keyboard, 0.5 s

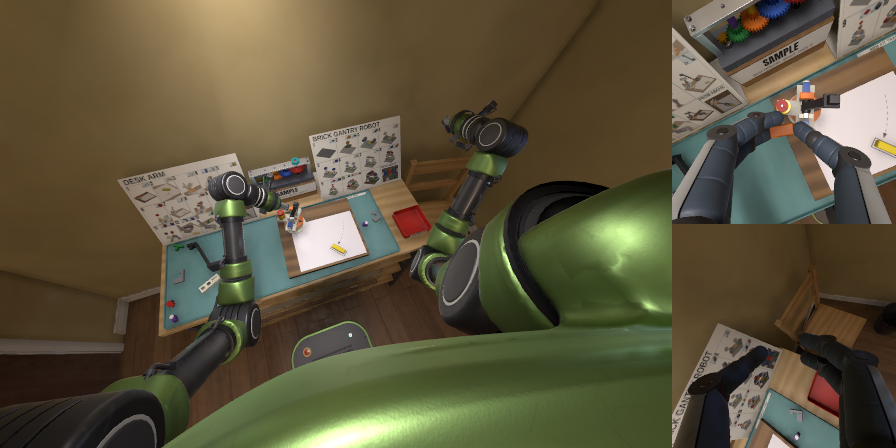R 382 480 600, 28 72 63, 70 29 -65, 34, tips 0 -26 145, 12 25 146, -12 25 147. L -219 665 458, -4 89 46, 97 15 -20, 16, tips 0 18 145, 12 -9 144, -12 -20 147. Base. Camera 890, 0 87 50, 100 0 0

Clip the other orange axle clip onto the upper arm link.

L> d15 f60 w6 i1 e5 l1 x11 thumb 0 6 2 index 0 -4 1 middle 0 -5 1
